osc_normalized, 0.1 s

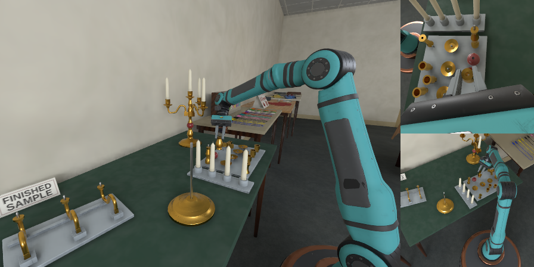R 733 25 116, -38 45 -81, 76 64 0, 24. Base. Camera 35 679 411, 77 -58 -28, -60 -80 1

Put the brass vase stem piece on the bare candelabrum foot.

[-0.095, 0.069, 0.085, 0.000, 0.000, 0.000, 1.00, 0.000, 0.000, 0.000]
